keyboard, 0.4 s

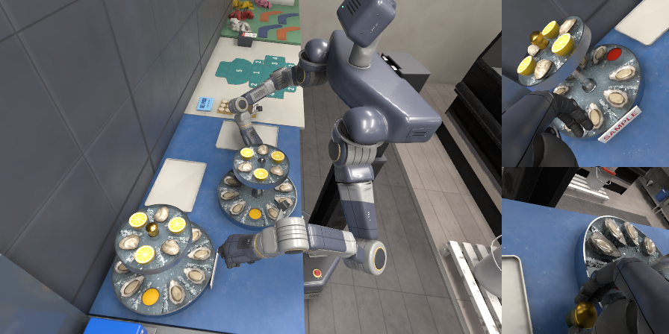R 70 863 892, 0 100 0, 63 0 -78, 24, tips 15 26 124, 23 64 125, 7 65 125, -10 40 60, -21 40 54. L 15 723 327, 0 100 0, 97 0 -24, 43, tips 14 -18 124, 24 -76 125, 6 -76 126, -10 -40 66, -21 -39 59. Base. Camera 910, 5 73 68, 100 -6 0

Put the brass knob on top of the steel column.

R> d1 r78 s11 e2 x15 thumb 1 3 -1 index -1 -2 -1 middle 0 -1 0 ring 0 1 -2 little 0 1 -1
